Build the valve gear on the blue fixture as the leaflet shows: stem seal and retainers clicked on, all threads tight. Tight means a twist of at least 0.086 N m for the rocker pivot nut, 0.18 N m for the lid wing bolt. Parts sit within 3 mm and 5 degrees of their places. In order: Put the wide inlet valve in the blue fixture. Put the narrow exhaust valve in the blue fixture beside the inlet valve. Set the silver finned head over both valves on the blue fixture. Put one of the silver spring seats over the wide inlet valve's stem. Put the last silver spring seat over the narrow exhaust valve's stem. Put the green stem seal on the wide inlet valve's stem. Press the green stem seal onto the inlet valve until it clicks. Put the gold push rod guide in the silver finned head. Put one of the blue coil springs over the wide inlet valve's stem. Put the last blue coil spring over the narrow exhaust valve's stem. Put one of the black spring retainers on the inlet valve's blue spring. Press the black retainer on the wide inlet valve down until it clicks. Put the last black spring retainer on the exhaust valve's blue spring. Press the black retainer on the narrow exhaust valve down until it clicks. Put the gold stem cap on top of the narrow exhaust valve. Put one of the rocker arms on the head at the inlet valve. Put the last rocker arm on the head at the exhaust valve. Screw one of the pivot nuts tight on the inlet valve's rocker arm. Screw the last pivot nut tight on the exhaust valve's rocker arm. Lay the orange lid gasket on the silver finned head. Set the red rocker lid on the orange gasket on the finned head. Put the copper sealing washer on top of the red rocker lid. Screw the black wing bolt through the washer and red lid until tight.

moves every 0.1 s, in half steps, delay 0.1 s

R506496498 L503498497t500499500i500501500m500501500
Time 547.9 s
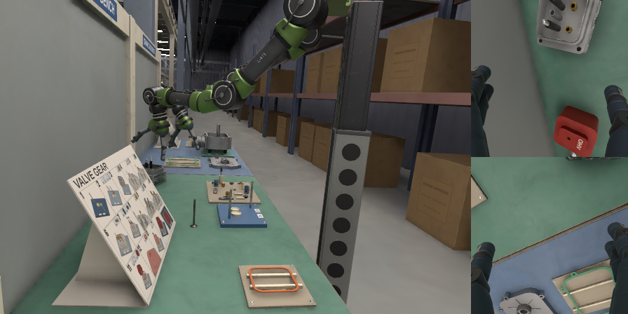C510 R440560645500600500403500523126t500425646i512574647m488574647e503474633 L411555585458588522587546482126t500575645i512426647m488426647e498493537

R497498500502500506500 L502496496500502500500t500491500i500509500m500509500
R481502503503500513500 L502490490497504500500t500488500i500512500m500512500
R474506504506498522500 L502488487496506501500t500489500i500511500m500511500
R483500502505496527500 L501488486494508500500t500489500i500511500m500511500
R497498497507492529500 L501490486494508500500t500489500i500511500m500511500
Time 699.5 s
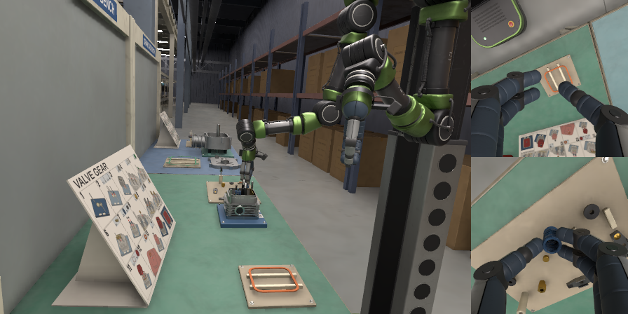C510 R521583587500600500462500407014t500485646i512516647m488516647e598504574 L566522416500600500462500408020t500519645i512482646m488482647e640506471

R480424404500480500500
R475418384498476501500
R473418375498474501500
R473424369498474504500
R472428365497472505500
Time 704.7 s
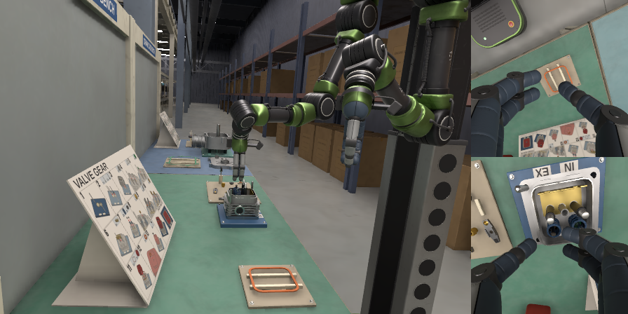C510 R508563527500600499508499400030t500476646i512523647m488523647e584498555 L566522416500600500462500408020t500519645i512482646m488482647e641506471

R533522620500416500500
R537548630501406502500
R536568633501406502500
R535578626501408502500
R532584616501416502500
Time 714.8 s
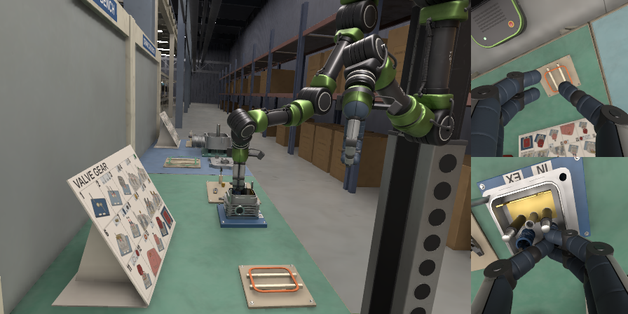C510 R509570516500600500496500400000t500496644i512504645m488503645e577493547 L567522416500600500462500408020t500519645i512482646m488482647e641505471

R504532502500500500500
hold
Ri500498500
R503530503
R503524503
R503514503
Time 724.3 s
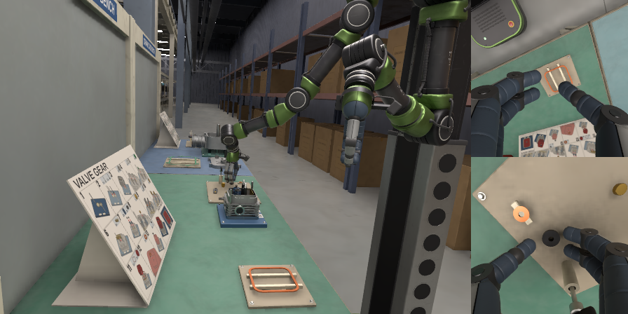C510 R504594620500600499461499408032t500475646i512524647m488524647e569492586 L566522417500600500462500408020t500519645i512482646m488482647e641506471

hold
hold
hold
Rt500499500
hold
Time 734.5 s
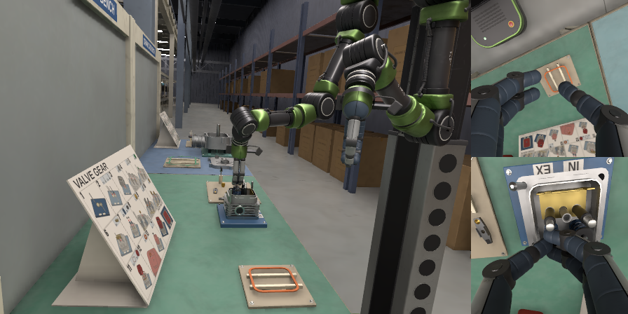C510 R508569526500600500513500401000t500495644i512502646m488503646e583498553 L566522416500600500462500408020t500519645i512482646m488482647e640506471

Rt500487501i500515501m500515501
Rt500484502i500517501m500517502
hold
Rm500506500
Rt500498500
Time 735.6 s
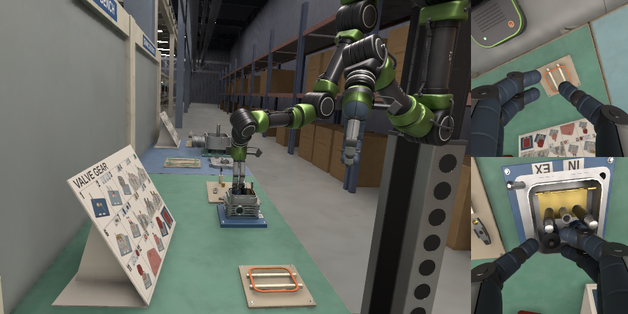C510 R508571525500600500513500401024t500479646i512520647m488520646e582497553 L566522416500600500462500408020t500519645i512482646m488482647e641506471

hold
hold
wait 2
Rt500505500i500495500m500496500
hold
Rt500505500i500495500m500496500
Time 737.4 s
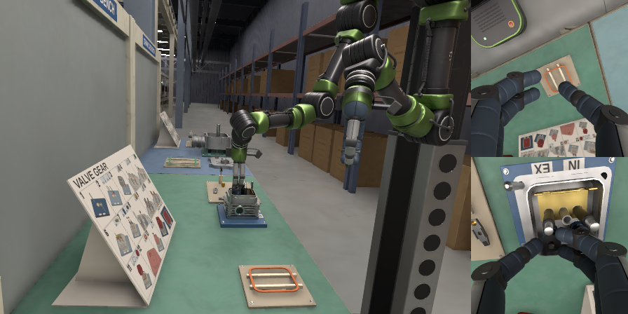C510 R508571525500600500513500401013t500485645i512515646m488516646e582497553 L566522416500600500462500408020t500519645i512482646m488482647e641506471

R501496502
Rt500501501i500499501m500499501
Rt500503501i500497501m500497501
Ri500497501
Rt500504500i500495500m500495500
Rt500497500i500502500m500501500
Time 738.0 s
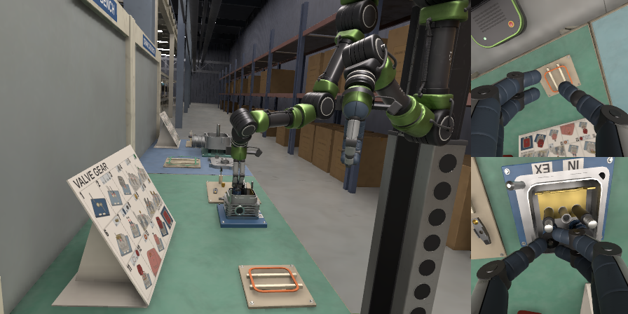C510 R508570525500600500513500401006t500489645i512511647m488512647e582497553 L566522416500600500462500408020t500519645i512482646m488482647e641506471

R501492502t500490500i500509499m500507500
R503484503t500489500i500511499m500509500
R503470503t500494500i500506500m500506500
R503462503
R501466502
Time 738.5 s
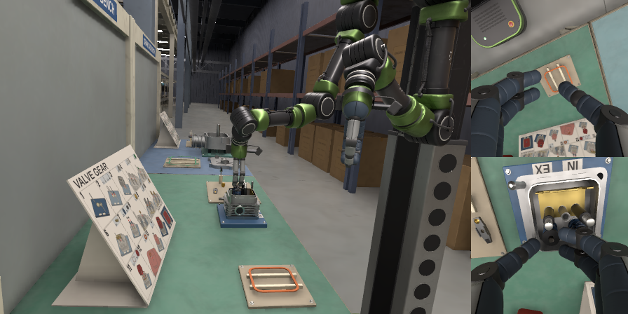C510 R508568525500600500513500401022t500480646i512519646m488519647e583498553 L566522416500600500462500408020t500519645i512482646m488482647e641506471

hold
hold
hold
hold
Rt500495502i500505502m500505502
Rt500478505i500521505m500521505
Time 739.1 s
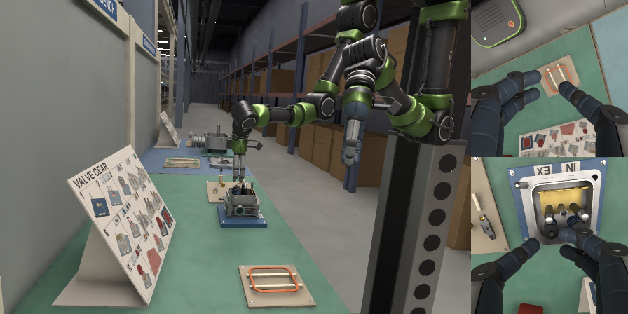C510 R508564525500600500513500401022t500480645i512519647m488519647e583498554 L566522416500600500462500408020t500519645i512482646m488482647e641506471

Rt500463504i500540503m500540503
Rt500456499i500545499m500545499
Rt500466496i500535495m500535495
Rt500479495
Rm500508497
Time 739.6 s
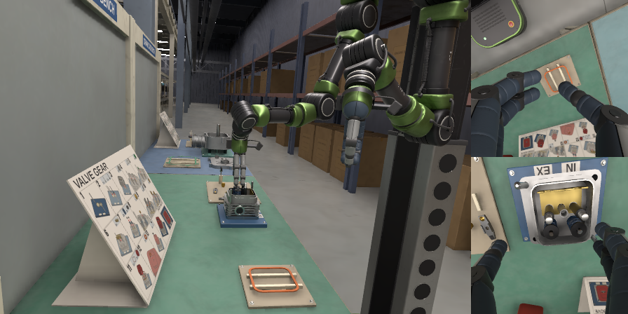C510 R508564525500600500513500401114t500434649i512566650m488566650e583498554 L566522416500600500462500408020t500519645i512482646m488482647e641506471

hold
Rt500501499i500499499m500499499
R503492503t500511500i500490500m500490500
R501486507t500512500i500488500m500488500
R502480517500502500500t500511500i500489500m500489500
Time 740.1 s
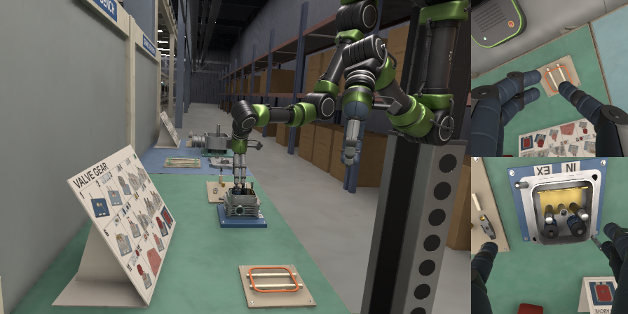C510 R508564525500600500513500401118t500432646i512567647m488567647e583498554 L566522416500600500462500408020t500519645i512482646m488482647e641506471

R502480527500504500500t500511500i500489500m500489500
R502482538500508500500t500511500i500489500m500489500
R501486547500510500500t500511500i500489500m500489500
R501490555500512500500t500511500i500489499m500489499
R500494561500512500500t500511495i500489494m500489494
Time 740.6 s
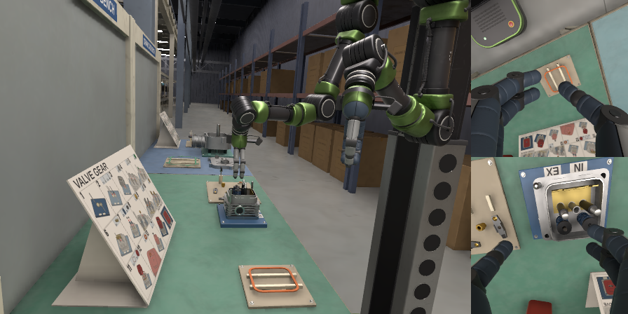C510 R508560532500600499508499400084t500449646i512550647m488550647e585499556 L566522416500600500462500408020t500519645i512482646m488482647e641506471

R501498565500514500500t500511491i500488489m500488489
R503502567501514502500t500513484i500487485m500487485
R503504567501514502500t500512488i500489489m500489489
R501506568501514502500t500511492i500490494m500490494
R500508567500514500500t500510497i500490498m500490498
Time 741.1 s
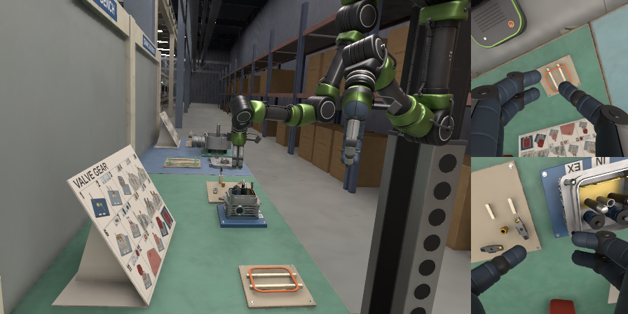C510 R508560545499600500499500400044t500468631i512530631m488530631e587501561 L566522416500600500462500408020t500519645i512482646m488482647e641506471

R500510567500514500500t500511500i500490500m500489500
R501512565502514499500t500502499i500499499m500499499
R501514565502514499500t500501500i500499500m500499500
R501516565502512499500t500501500i500499500m500499500
R501516565500512500500t500504499i500497500m500497500
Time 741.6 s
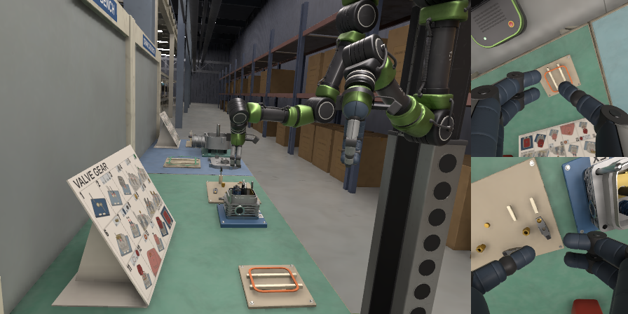C510 R507563558500600500489500401029t500477629i512522630m488522630e588501566 L566522416500600500462500408020t500519645i512482646m488482647e641506471

R501518565501512502500t500501500i500499500m500499500
R501518565501514502500t500501500i500499500m500499500
R501520562501514502500t500502500i500499500m500499500
R501522562500514500500t500500501i500499500m500500501
R500524561500512500500t500502500i500498500m500499500
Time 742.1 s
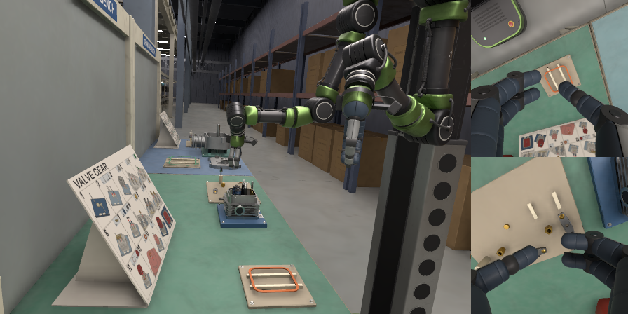C510 R507567571500600500480500402023t500480629i512520630m488520630e588502569 L566522416500600500462500408020t500519645i512482646m488482647e641506471

R500526561500512500500t500501500i500500501
R500528561501512502500t500502499i500499500m500498499
R502530560501512502500t500501500i500499500m500499500
R502532557500512500500
R502534554500512500500t500500501
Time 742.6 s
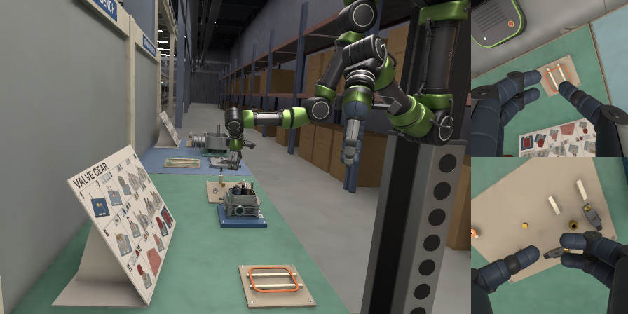C510 R506573584500600500471500404020t500481629i512519631m488519630e587501572 L566522416500600500462500408020t500519645i512482646m488482647e641506471

R502538551500512500500
R501540547501510502500
R501540541501508502500
R502540533500506500500
R503538524500506500500
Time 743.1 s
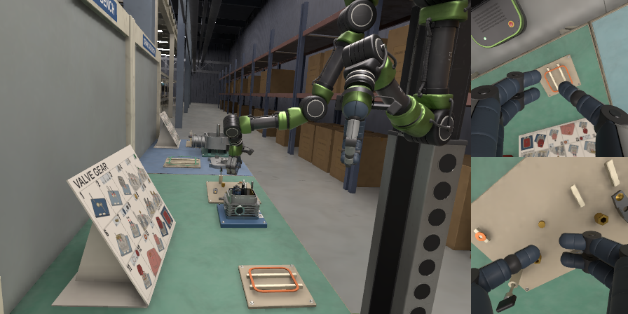C510 R506581594500600500464500407020t500481630i512518631m488519630e583500575 L566522416500600500462500408020t500519645i512482646m488482647e641506471

R500534516
R501528510
R502524506
hold
R501508502
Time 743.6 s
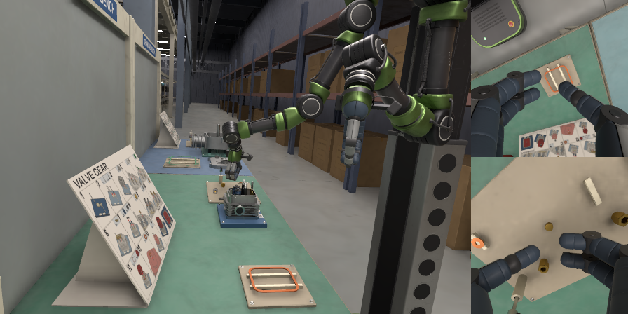C510 R506588597500600500462500407020t500481630i512518631m488519630e580499576 L566522416500600500462500408020t500519645i512482646m488482647e641506471

hold
R503500500
hold
hold
R502516499
R502534499
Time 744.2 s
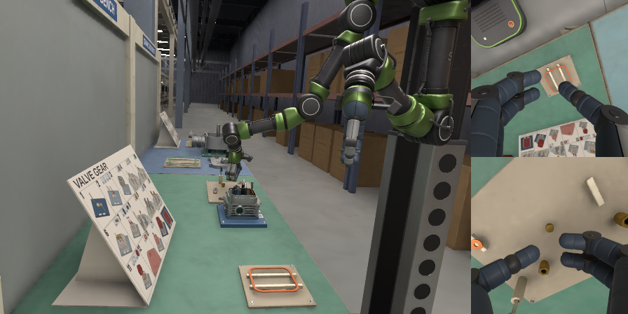C510 R506589597500600500462500407020t500481630i512518631m488519630e579499576 L566522416500600500462500408020t500519645i512482646m488482647e641506471

R502548499
R503548500
R503538500
R503528500
R503516500
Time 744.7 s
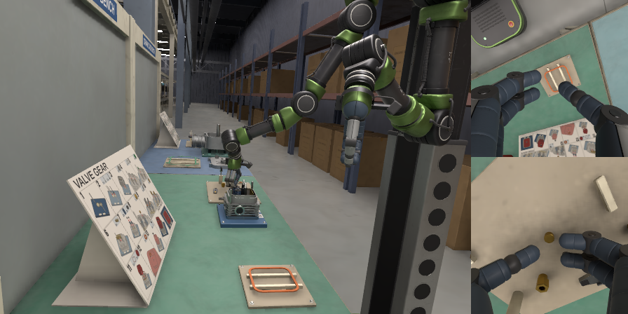C510 R506597597500600500462500407020t500481630i512518631m488519630e573496577 L566522416500600500462500408020t500519645i512482646m488482647e641506471

hold
hold
hold
Rt500505500i500496500m500496500
Ri500495500m500495500
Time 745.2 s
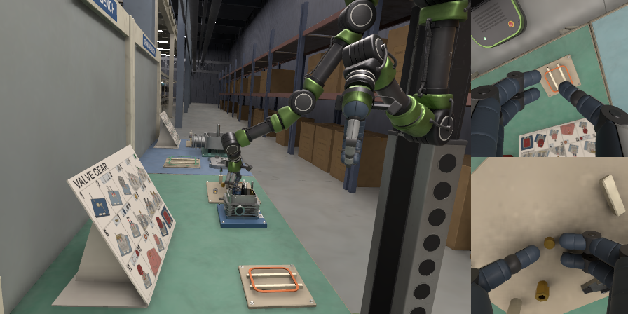C510 R506599597500600500462500407020t500481630i512518631m488518630e571495577 L566522416500600500462500408020t500519645i512482646m488482647e641506471

Rt500506500i500495500m500495500
Rt500506500i500495500m500495500
Rt500506500i500495500m500495500
Rt500506500i500495500m500495500
Rt500505500i500495500m500495500
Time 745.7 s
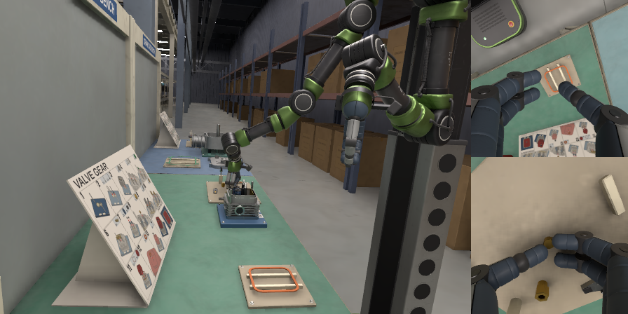C510 R506599597500600500462500407003t500490630i512511631m488511631e571495577 L566522416500600500462500408020t500519645i512482646m488482647e641506471

Rt500500499i500500499m500495500
Rt500501499i500498499m500498500
Rt500503498i500497498m500500499
hold
hold
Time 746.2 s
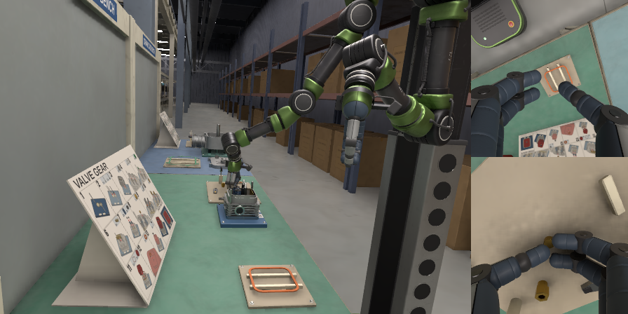C510 R506599597500600500462500407000t500492630i512511632m488507630e571495577 L566522416500600500462500408020t500519645i512482646m488482647e641506471

R502498499m500501500
R502492499
R502484499
R501476502
R501472502
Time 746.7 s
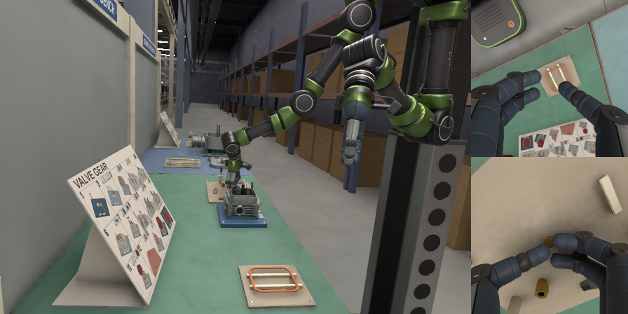C510 R506598596500600500462500407000t500492630i512512632m488508630e572495577 L566522416500600500462500408020t500519645i512482646m488482647e641506471

R503470500
R503468500
R503476500
hold
hold
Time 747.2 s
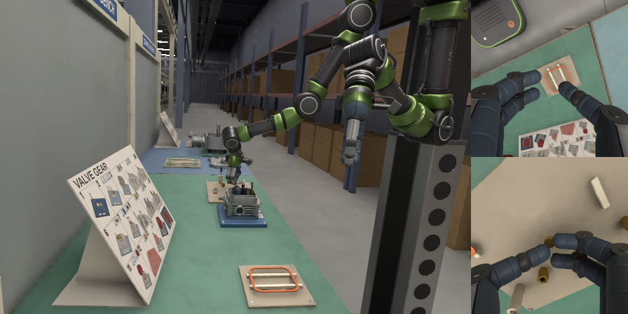C510 R506592597500600500462500407000t500492630i512512632m488508630e577498576 L566522416500600500462500408020t500519645i512482646m488482647e641506471

hold
hold
R501484486500498500500
R502468469500494500500
R502454448500488500500
R503446431500482500500
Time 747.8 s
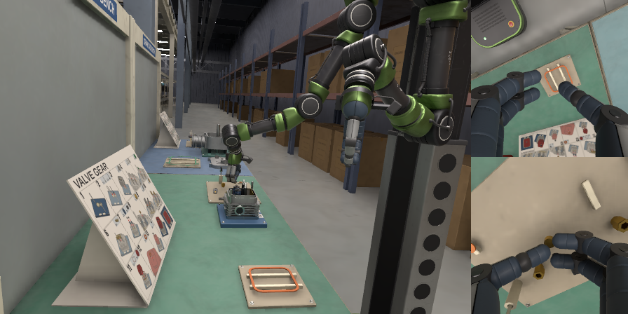C510 R506589594500600500464500407000t500492630i512512632m488508630e578498576 L566522417500600500462500408020t500519645i512482646m488482647e641506471

R502442414500478500500
R502442402500476500500
R501442398500476500500
R501444395500474500500
R500446394500474500500
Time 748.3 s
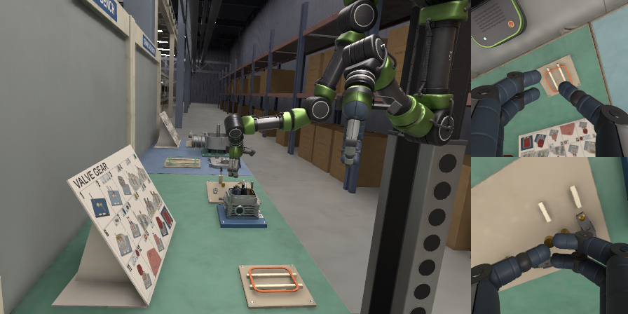C510 R506578576500600501479501402000t500492630i512512632m488508630e586501571 L566522416500600500462500408020t500519645i512482646m488482647e641506471

R500448391499474498500
R502452390499474498500
R502454390497472500500
R502458387498472501500
R502464387498472501500
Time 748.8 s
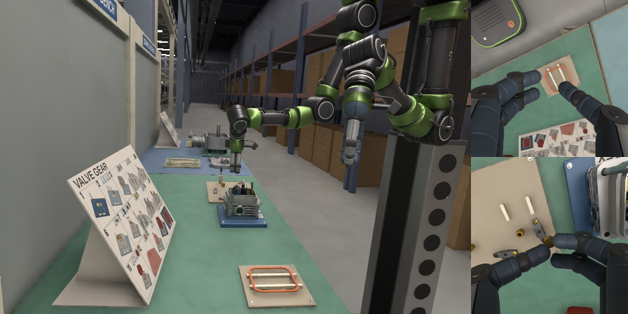C510 R506568553500600501498501400000t500492630i512512632m488508630e587501565 L566522416500600500462500408020t500519645i512482646m488482647e640506471

R502472387500472500500
R502482390499474498500
R502500402499476498500
R500516418497480500500
R502532445498486501500
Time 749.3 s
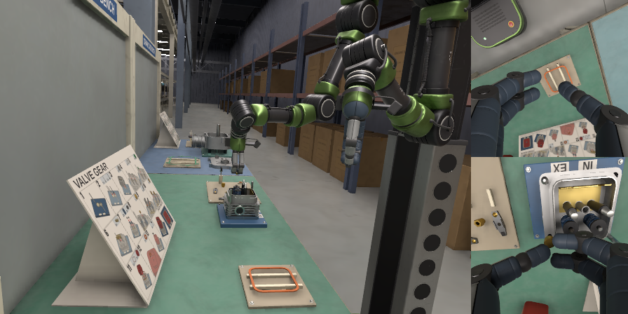C510 R507564530500600501517501401000t500492630i512512632m488508630e584499557 L566522416500600500462500408020t500519645i512482646m488482647e641506471

R501536467498492501500
R502528487
R502514496
hold
hold
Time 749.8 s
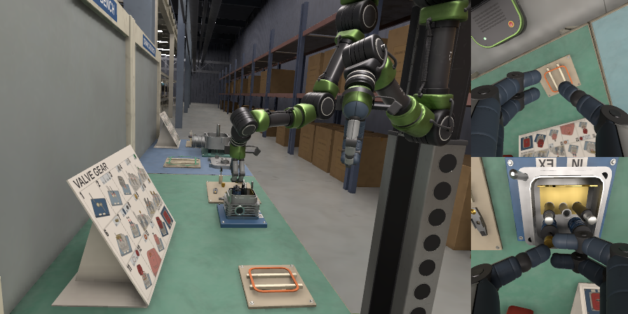C510 R506569524500600500521500402000t500492630i512512632m488508630e582497553 L566522416500600500462500408020t500519645i512482646m488482647e641506471

hold
hold
R501510502
R501520502499498498500
R501520502
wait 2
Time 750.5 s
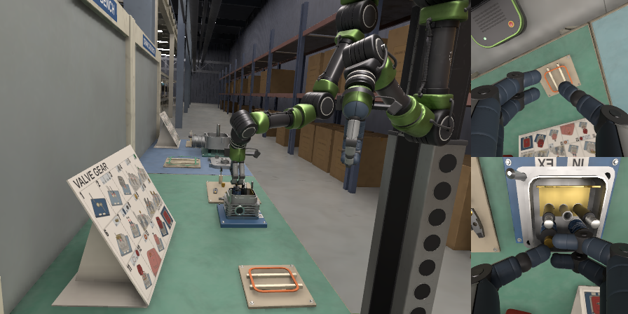C510 R507572524500600500522500402000t500492630i512512632m488508630e582497553 L566522416500600500462500408020t500519645i512482646m488482647e641506471

hold
Rt500501499i500497498
Rt500501500i500499500
Rt500499500i500501500m500501500
Rt500498500i500503500m500503500
Rt500496500i500504500m500504500
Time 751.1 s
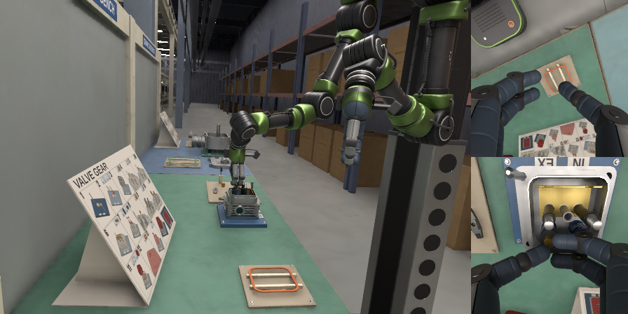C510 R507573524500600499522499403001t500492630i512512632m488508630e582497553 L566522416500600500462500408020t500519645i512482646m488482647e641506471

Rt500493500m500505501
Ri500501499
Ri500499499
hold
R501490502
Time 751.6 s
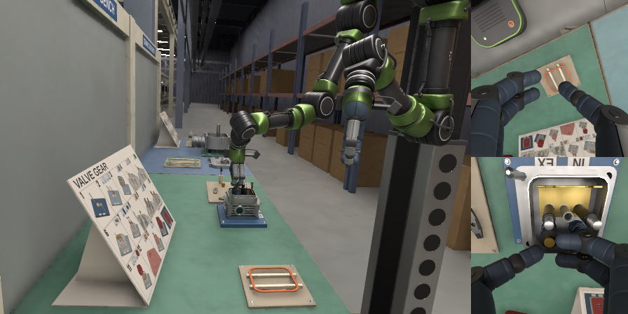C510 R507573524500600500522499403012t500485630i512515631m488513631e582497553 L566522416500600500462500408020t500519645i512482646m488482647e641506471

R501482502
R501468502
R503464500
R503470500
hold
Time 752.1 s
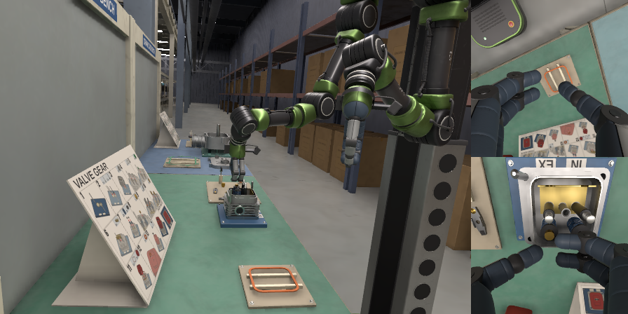C510 R507568524500600499522499403012t500485630i512514631m488513631e582497553 L566522416500600500462500408020t500519645i512482646m488482647e641506471

hold
hold
R501498502m500501500
Rt500493506i500507506m500507506
Rt500474516i500525516m500525516
Rt500454517i500541517m500541517
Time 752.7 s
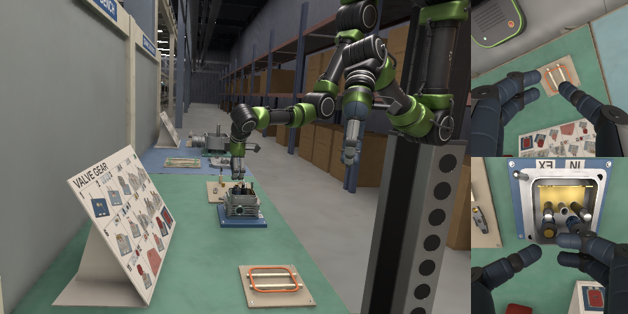C510 R507567524500600500522499403020t500481634i512518635m488517635e583497553 L566522416500600500462500408020t500519645i512482646m488482647e641506471

Rt500453509i500547509m500547509
Rt500468501
Rt500482497i500521497m500521497
Rm500511498
Rm500506499
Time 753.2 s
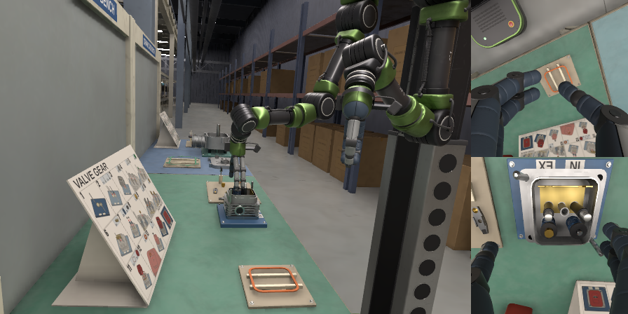C510 R507567524500600500522499403126t500428646i512571647m488570647e583498553 L566522416500600500462500408020t500519645i512482646m488482647e641506471

R501498502t500504500i500497500m500496500
R501492502t500512500i500488500m500488500
R501486504m500488500
R501480504t500510499i500490499m500490499
R501478507t500511499i500490499m500489499
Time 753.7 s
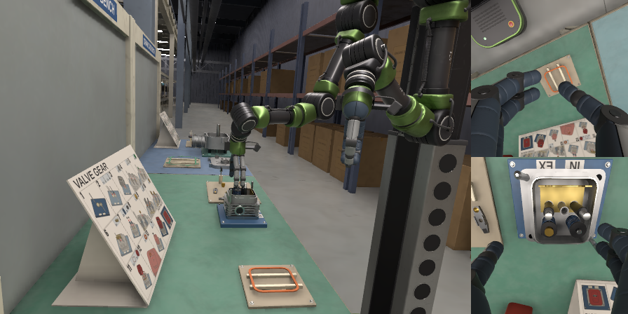C510 R506565524500600499522499403108t500437646i512562647m488562647e583498553 L566522416500600500462500408020t500519645i512482646m488482647e641506471

R501476513t500511500i500489500m500489500
R499474520t500512500i500488500m500488500
R497478530t500513500i500488500m500487500
R495482536t500512500i500488500m500488500
R494490542501498502500t500512500i500488500m500488500
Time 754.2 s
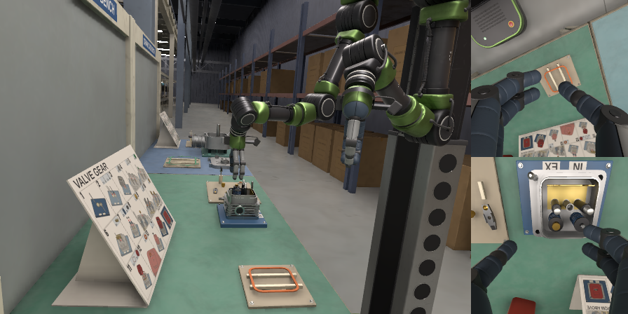C510 R506561528500600499522499403073t500455645i512545647m488544646e584498555 L566522416500600500462500408020t500519645i512482646m488482647e641506471

R494494545t500512500i500488500m500488500
R494500548t500512500i500488500m500488500
R492504549500498500500t500512500i500488500m500488500
R494510548t500505500i500496500m500497500
R493514546t500503500i500498500m500498500
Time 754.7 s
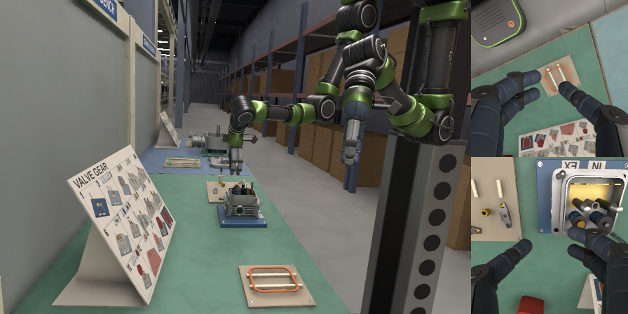C510 R504561537500600500524500403038t500472646i512528647m488527647e585500559 L566522416500600500462500408020t500519645i512482646m488482647e641506471

R494516545t500503500i500497500m500497500
R493518546500498500500t500504500i500495500m500495500
R494520545i500495500m500495500
R494522545t500503500i500498500m500498500
R496526541t500503500i500499500m500499500
